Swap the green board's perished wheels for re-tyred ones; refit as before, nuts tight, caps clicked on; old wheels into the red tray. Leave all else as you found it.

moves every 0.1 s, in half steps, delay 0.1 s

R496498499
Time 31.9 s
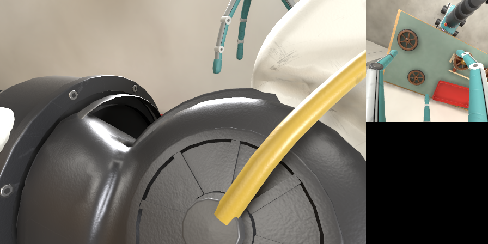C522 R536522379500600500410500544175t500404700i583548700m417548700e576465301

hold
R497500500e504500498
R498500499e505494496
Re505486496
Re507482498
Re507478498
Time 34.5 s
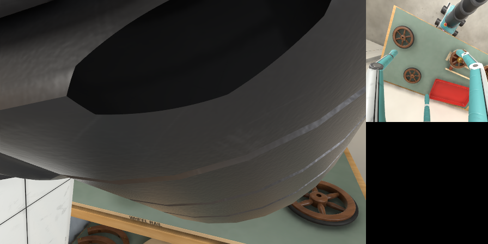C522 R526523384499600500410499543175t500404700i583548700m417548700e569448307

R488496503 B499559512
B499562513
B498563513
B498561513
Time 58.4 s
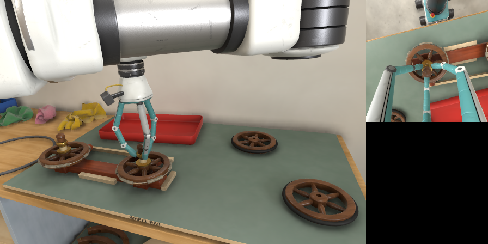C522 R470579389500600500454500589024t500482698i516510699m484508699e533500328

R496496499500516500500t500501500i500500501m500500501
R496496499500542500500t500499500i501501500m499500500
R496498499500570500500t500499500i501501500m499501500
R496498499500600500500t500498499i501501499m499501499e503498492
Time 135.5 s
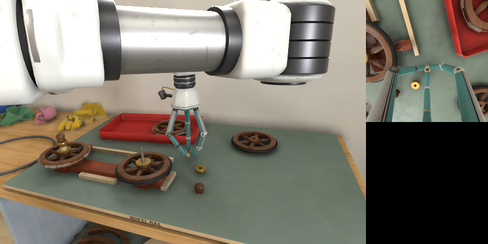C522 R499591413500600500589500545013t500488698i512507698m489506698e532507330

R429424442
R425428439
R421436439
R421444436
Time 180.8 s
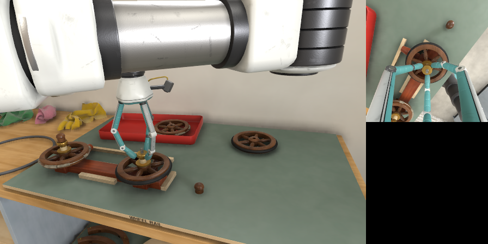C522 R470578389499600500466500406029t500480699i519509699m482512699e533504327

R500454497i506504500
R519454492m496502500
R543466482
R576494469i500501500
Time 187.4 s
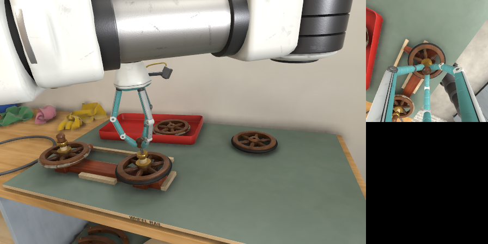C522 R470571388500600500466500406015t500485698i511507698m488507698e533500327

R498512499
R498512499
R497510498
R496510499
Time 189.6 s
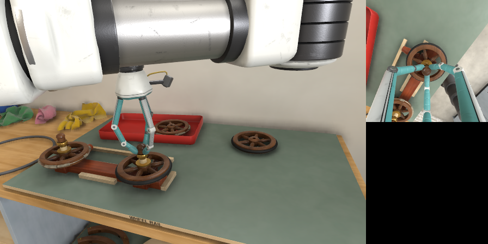C522 R470576388500600500466500406016t500485698i511506698m487508698e533503327

Rt500499500i501500500m499501500
Rt500498500i502501499m499501499
R496498499t500497500i502502500m498501500
Rt500491500i509506500m492505500
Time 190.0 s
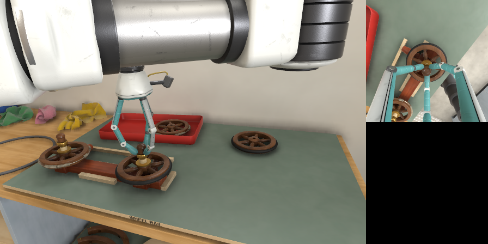C522 R470576388500600500467500405021t500483698i514506698m485509698e533503327

R496494499t500488501i512508501m489506501
R497486498t500490501i511507501
R498474499t500494501i506504501
R498462499
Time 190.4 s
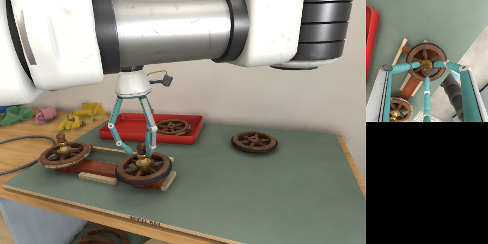C522 R470575388500600500467500405046t500470699i526515699m474515699e533502327

R492454501500502500500
R468456509500514500500
R439462522500530500500
R409472535500544500500
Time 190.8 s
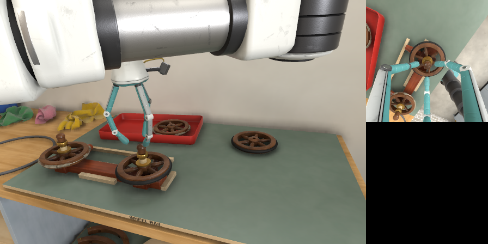C522 R467567389500600500462500407049t500469699i527515699m474515699e533500328

R388478544500554500500e447484608
R375484547500558500500e438482613
R373488547500560500500
R374492546500560500500
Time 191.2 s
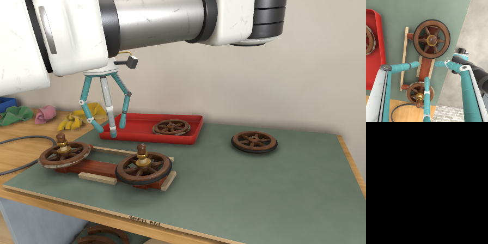C522 R448564397500600500434500425049t500469699i527515699m474515699e523497348

R377492545502560501500
R377496545502560501500
R378500544502560501500
R386502542502556501500
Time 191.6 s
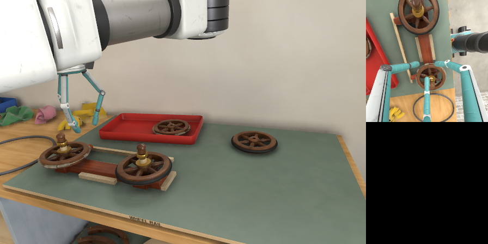C522 R425563406500600500411500455049t500469699i527515699m474515699e507495368

R400506537502548501500
R425510527502536501500
R451512516502524501500
R475508506502514501500
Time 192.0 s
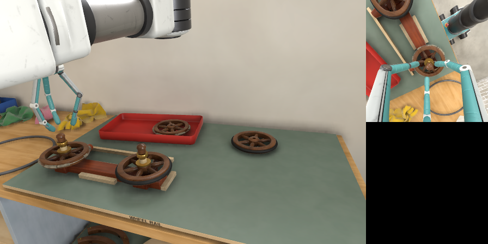C522 R408565412500600500402500482049t500469699i527515699m474515699e491495380

hold
R497500500
hold
hold
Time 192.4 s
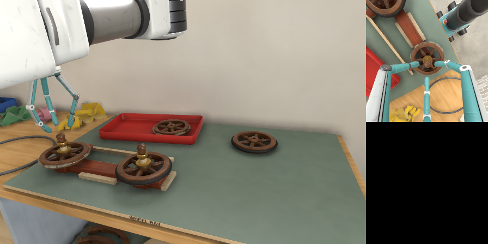C522 R406566413500600500401500486049t500469699i527515699m474515699e489495381

hold
R497498498
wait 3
R498508493500498500500t500501500i499499500m501500500
R497520490500494500500t500506499i493496499m507496499
R497542490500490500500t500502500i499499500m501499500
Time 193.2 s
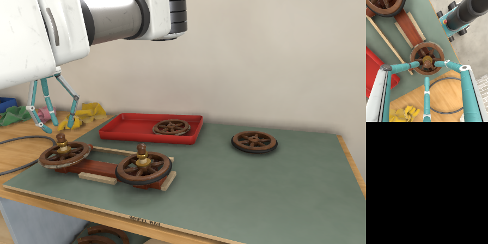C522 R406567413500600500401500486048t500469699i526515699m474515699e489496381

R496558495500488500500t500504499i495498499m504497499
R497560498500490500500t500499501i502501501m498501501
R498548499500492500500
R497526498500494500500
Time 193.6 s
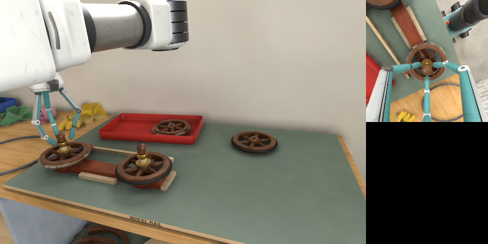C522 R406576412500600500402500479041t500473699i523513699m477513699e490501381

R497510498
hold
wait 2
R498498499t500506500i495497500m505497500
Rt500512500i490494500m510495500
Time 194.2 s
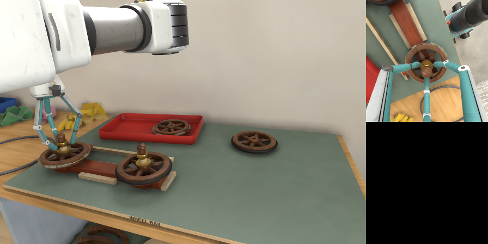C522 R406579412500600500403500477043t500472700i524514700m476514700e490503381

Rt500504499i495497499m505497499
Rt500510497i487493496m513493496
R497498500t500516494i480489492m520488492
Rt500520493i476486490m524486490
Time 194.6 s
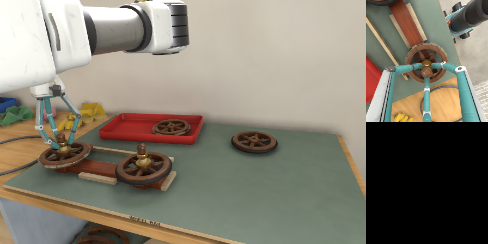C522 R406579412500600500403500477025t500480699i516509699m484510699e490503381

R498498499501496498500i476487490
R498498499501486498500t500517494
R497498498500474500500m522485491
R497498498500466500500
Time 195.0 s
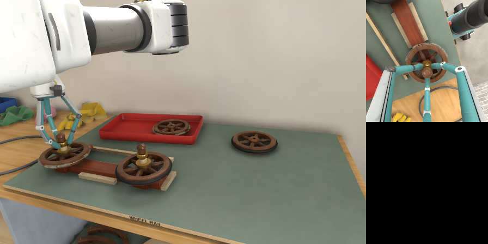C522 R407579412500600500404500472024t500482698i516509699m485510699e490503381

R497498500500460500500
R497498500500456500500i479485491m525488490
R497498500500456500500e497492500
R497498500500456500500i481482491m527492490
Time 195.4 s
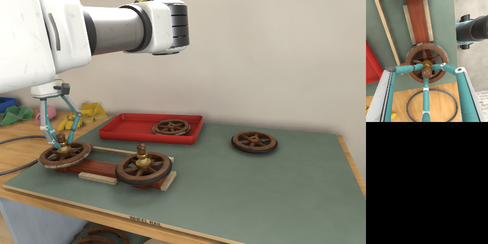C522 R407579412500600500414500449023t500482698i513512698m482506699e490503381

R496496499501456498500i482480491m528493490
R496498499501456498500i484478491m529495490
R496498499500456500500
R498498499500456500500i485474490m527499491
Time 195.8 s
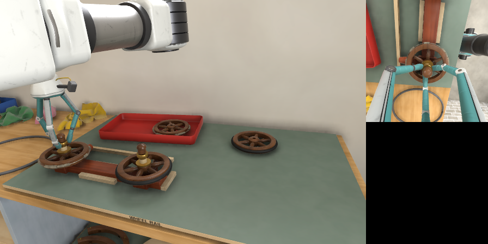C522 R406579412500600500431500427023t500482698i512514699m484503698e489502381

R500498497500454500500i485473490m527502491
R500498497500452500500i487470490m527504491
R500498497500448500500i488468489m528506491
R500496497500444500500m527507491
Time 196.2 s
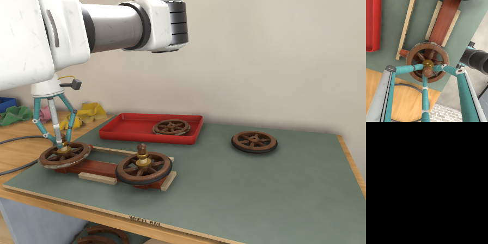C522 R406579412500600500455500411022t500482698i512516698m485502698e489502381

R501496498501440498500
R501498498501440498500m526506492
R505498496501450498500m519498493
Ri476478489m511492496
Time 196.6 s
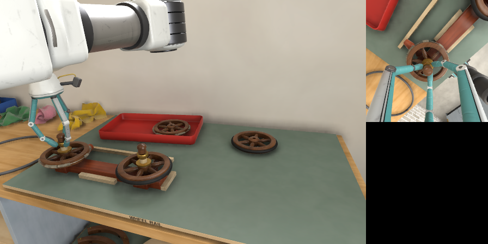C522 R405579412500600500490500400025t500482698i522507699m498516695e489502381

R507498500t500517495i476479489m504487498
Ri475479489m504487498
hold
Rm506486496
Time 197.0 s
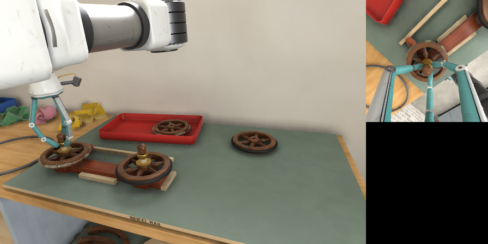C522 R406579411499600500499500400024t500480698i520507699m495513697e490502381

R498498499500500500500
Rt501519494i477480489m506486496
hold
Rt501519494i476480489m504486497
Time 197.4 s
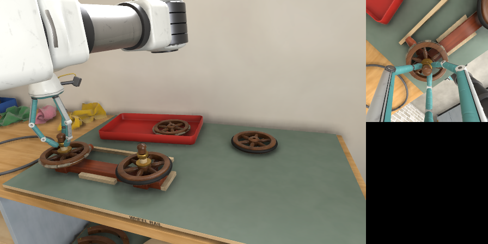C522 R406579411499600500500500400023t500480699i519508699m494512697e490502381

R498498499500500500500
Rt501519494i475480488m503485497
hold
Rt501520494m503486497
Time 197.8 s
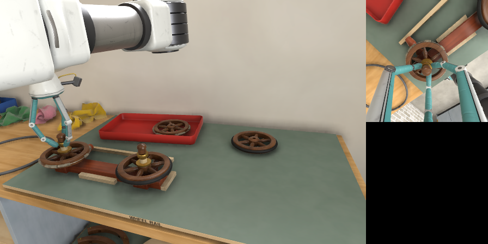C522 R406579411499600500500500400023t500479699i518508699m492510697e490502381

Rt501520494
Rt501520494m503486497
R496498499t501520494m503486497
Rt501520493m503486497
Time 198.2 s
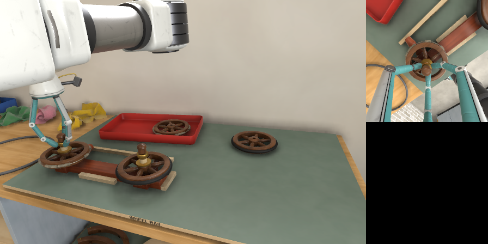C522 R406579411499600500500500400022t500479699i517509699m491509698e490502381

Rt501521493
R497498500t501513496i486487493m502493498
R500500503501498498500t500502500i498498500m501499500
R502500504t500499500i501500500m500501500
R502500504t500498500i502500500m500501500
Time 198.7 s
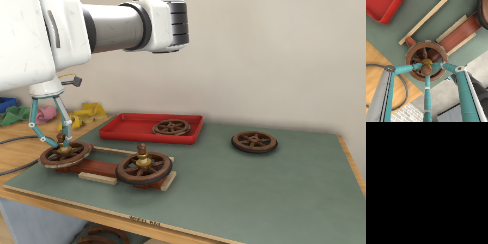C522 R406579411499600500500500400025t500478699i517510699m489509698e489502381

Rt500498500i502499500m499500500
Rt500497500i502500499m499500499
Rt500493500i507503500m490503500
Rt500495500i506504500m487504500
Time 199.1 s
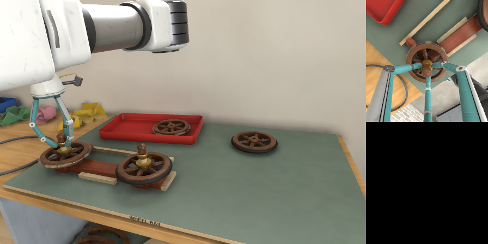C522 R406579412499600500501500400030t500476699i519510699m487512698e490502381

Rm488503501
Rm495501501
Rm500500501
hold
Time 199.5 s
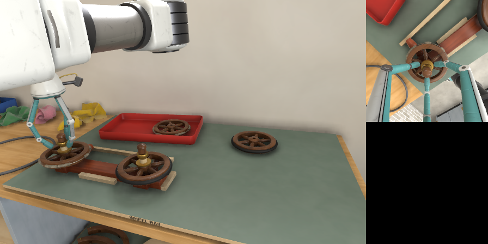C522 R407579412500600500501500400046t500471699i525514699m474515699e490502381

hold
R498498499500506500500
R498498499500516500500
R498498499498540499500
R496498499498566499500
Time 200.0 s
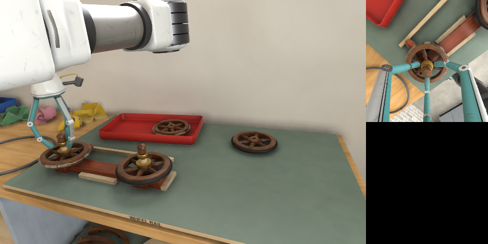C522 R407579412499600500494500400045t500471699i525514699m475515700e490502381

R496498499500588500500
R497498498501600498500
R498498499501604498500
R498498499498604499500
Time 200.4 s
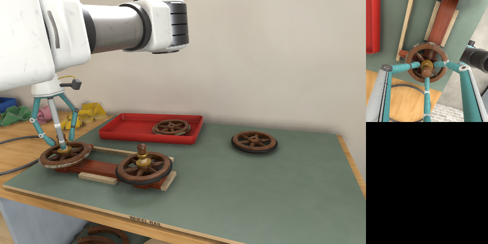C522 R407579412500600500442500418045t500471699i525514699m475515700e490502381

R498498499498596499500
R498498499500582500500
R497498498500552500500
R497500498500524500500
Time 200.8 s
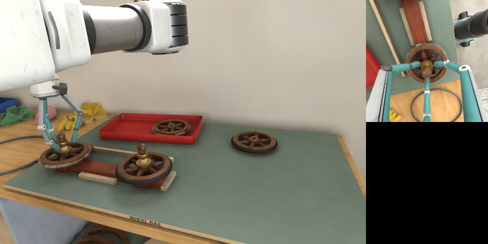C522 R407579412500600500407500463045t500471699i525514699m475515700e489503381

hold
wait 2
Rt500502500i498499500m502498500
Rt500507500i493496500m507495500
Rt500511500i490495500m510494500
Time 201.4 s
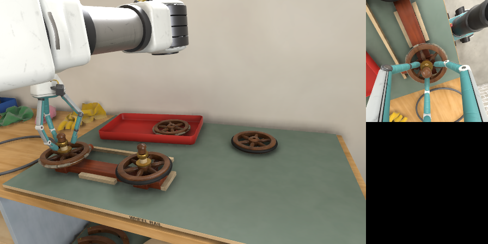C522 R407579412500600500405500468045t500471699i525514699m475515700e489503381

Rt500510500i491495500m509495500
Rt500504499i494497498m507496498
Rt500511496i487492495m515491494
Rt500518493i478487490m524486489
Rt500519493i477487490m525486489
Rt500515495i482489492m520488491
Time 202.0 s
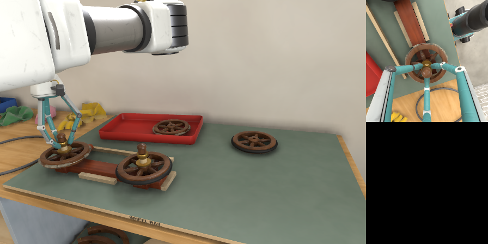C522 R407579412500600500405500468023t500481698i515509698m484509699e489503381

R497496498500490500500t500511497i486491495m517491494
R497496498500480500500
R497496498500468500500
R498496499500462500500
R498496499500458500500
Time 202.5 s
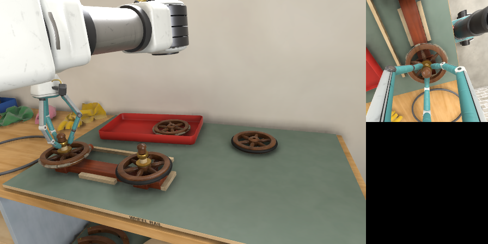C522 R407579412500600500409500458024t500481698i515509698m484509699e490503381

R496496499500456500500
R496498499500456500500
R497498498500456500500
R497496498501456498500
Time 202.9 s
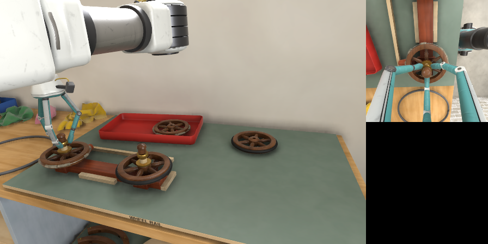C522 R407579412500600499424499435024t500481698i516509699m484509699e489503381

R497496498501456498500
R496498499500456500500
R498498499500456500500m516490493
R498498499500456500500
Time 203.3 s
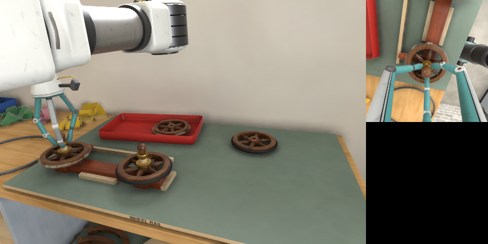C522 R407579412500600500445500417024t500481698i516509699m484509699e489503381

R497496498500454500500
R496496499500448500500
R496496499500444500500e500492500
R496498499500440500500
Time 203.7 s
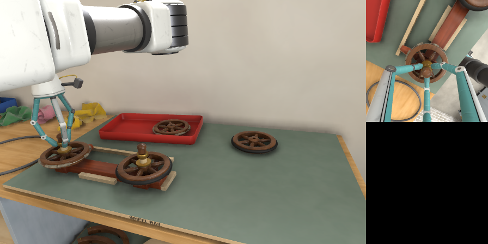C522 R407579412500600499476500403024t500481698i516509699m484509699e489502381

R497498498500444500500
R497496498500462500500t500513496i483490494m516490494
R497496500500482500500t500515495i481489492m519488492
Rt500517494i478488491m521487491
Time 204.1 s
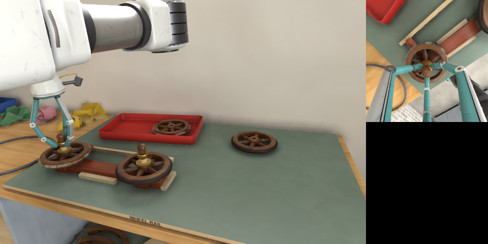C522 R407579412500600499505499400024t500481698i516509699m485509699e489502381

Rt500512496i485491494m515490494
Rt500511497
R497498498502498501500
R497498498502484501500
R497496498500466500500t500512496i483490493m517489493
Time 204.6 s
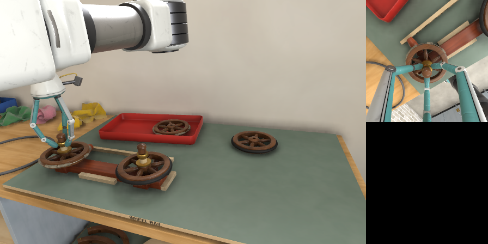C522 R407579412500600500508500400024t500481698i516509699m484509699e489502381

R496496499501444498500i485491494m515490494
R496496499501424498500
R496496499500402500500i484490493m517489493
R496496499500386500500t500514495i481488492m520488492
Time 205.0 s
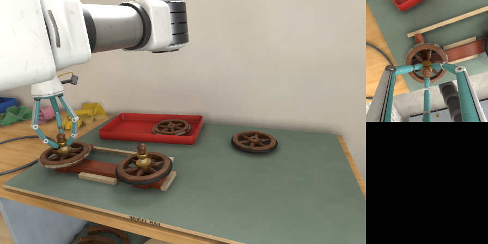C522 R407579412501600500545500411024t500481698i516509699m484509699e489502381

R497496498500376500500t500511497i485490494m516490494
R497496498500372500500t500512496i484489493m517489493
R497496498500370500500t500511497i485490494m516490494
R498498499500370500500
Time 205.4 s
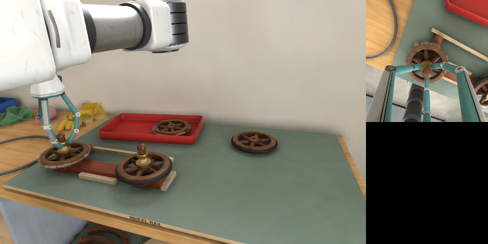C522 R407579412500600500595500468024t500481698i515509698m484509699e489502381

R498496499500370500500
R497496498500370500500t500512496i484490494m517489493
R497496498500370500500i485490495m516490494
R497498498500370500500i484490494m517490493
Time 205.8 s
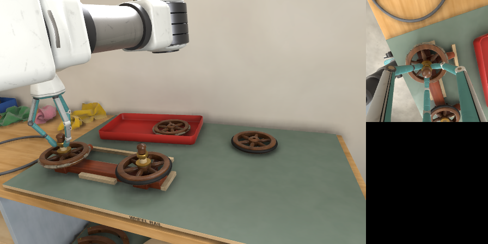C522 R407579412500600500588500548024t500481698i515509698m484509699e489502381

R498496499500372500500t500511497i486490494m516490494
R498496499500372500500e504494498
R498496499500370500500
R498496499500370500500
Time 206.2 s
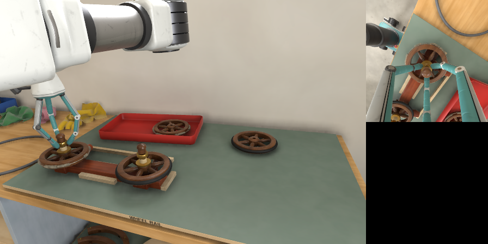C522 R407579412500600500525500597024t500481698i516508699m484509699e490502381

R498498499500370500500t500512496i485491494
R498498499500374500500
R498496499500390500500t500513496i484490493m517490493
R498496499500412500500t500515495i481488492m519488492
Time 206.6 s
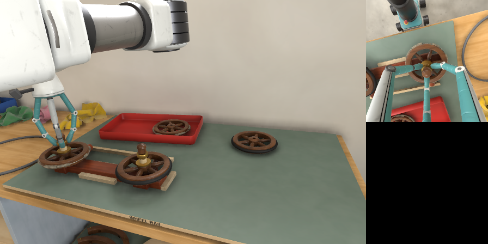C522 R406579412499600500447500585024t500481698i516509699m484509699e490502381

R498496499500446500500t500517495i479487491m522486491
R498496499501474498500t500511497i485490494m515490494
hold
hold
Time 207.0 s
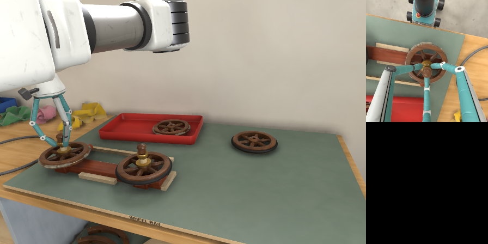C522 R406579412499600500423500563024t500481698i516509699m484509699e490502381

Rt500513496i482489493m518489493
R498498499500502500500t500509498i489493496m512492496
R498498499500506500500t500503499i496497499m504497499
R498498499500516500500t500499500i501500500m499500500
R498498499500540500500t500499500i501501500m499500500
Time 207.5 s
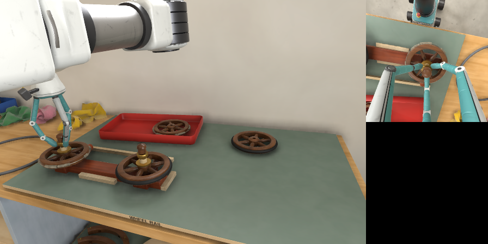C522 R407579412499600500424500565025t500481698i516509699m484509699e490502381

R498498499500568500500t500498500i501501500m498500500
R497498498500598500500t500498500i501501500m498501500
R497498498500620500500t500497500i501501500m498501500e497496500
R497498498500632500500t500499500
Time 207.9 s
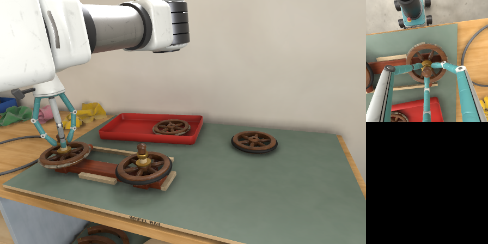C522 R407579412499600500453500588030t500478699i519510699m482510699e490502381

R498498499500636500500t500499500i502502500m498502500
R497498498500636500500t500499501i502502500m498502500
R497498500500636500500i502502500
R496498499500638500500t500499501
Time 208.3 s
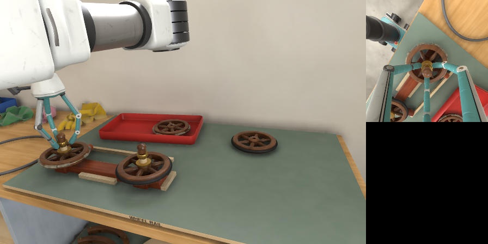C522 R407579412500600500535500594035t500476699i520512699m479512700e490501381

R496498499500638500500t500499500m499500500
R498498499500638500500i501500500e504496498
R498498499500636500500
R498498499500636500500
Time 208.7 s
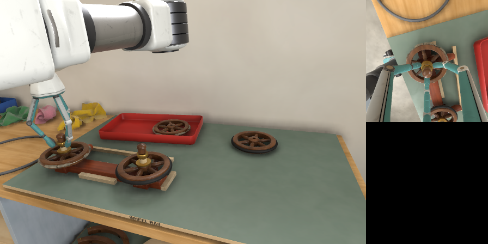C522 R407579412500600500594500533037t500475699i522513699m478513700e490502381

R497498498500636500500
R497498498500638500500
R497498498500638500500
R497498500500636500500
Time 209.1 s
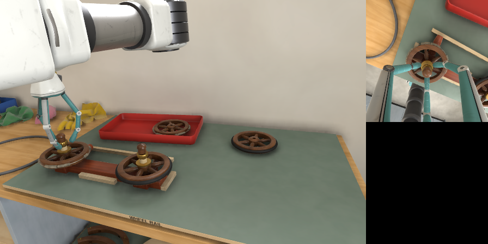C522 R407579412500600500586500449038t500475699i522513699m478513700e490502381

R497500500498636499500
R498500499498636499500
R497498498500638497500e503496500
R498498499501638498500
